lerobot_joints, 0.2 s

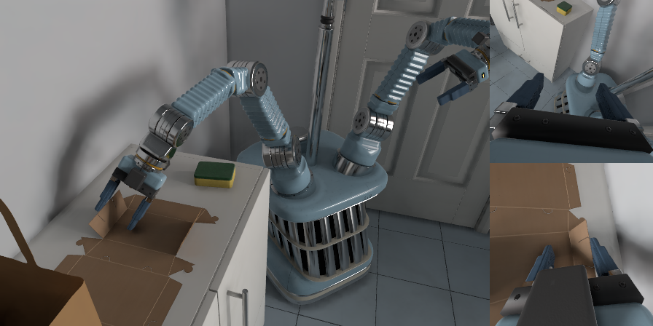R joints 41 3 -14 74 -32 48 -11, 294 -775 36, 12 -67 -73, -62 -63 47, 67. L joints -20 4 -5 82 39 102 103, 350 70 165, -31 -78 -54, -95 28 13, 94. Torso joints 236. Camera 950 -808 593, -72 38 -58, 47 88 -1
{"right_j1.pos": 41.0, "right_j2.pos": 2.6, "right_j3.pos": -14.2, "right_j4.pos": 74.5, "right_j5.pos": -32.4, "right_j6.pos": 47.7, "right_j7.pos": -11.1, "right_grip.pos": 71, "left_j1.pos": -20.4, "left_j2.pos": 3.7, "left_j3.pos": -4.7, "left_j4.pos": 82.1, "left_j5.pos": 39.0, "left_j6.pos": 101.7, "left_j7.pos": 102.6, "left_grip.pos": 100, "t1.pos": 236.2}

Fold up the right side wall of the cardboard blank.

{"right_j1.pos": 42.2, "right_j2.pos": 3.8, "right_j3.pos": -14.8, "right_j4.pos": 73.3, "right_j5.pos": -29.1, "right_j6.pos": 48.4, "right_j7.pos": -13.9, "right_grip.pos": 77, "left_j1.pos": -20.4, "left_j2.pos": 3.8, "left_j3.pos": -4.7, "left_j4.pos": 82.0, "left_j5.pos": 39.0, "left_j6.pos": 101.7, "left_j7.pos": 102.8, "left_grip.pos": 100, "t1.pos": 235.5}
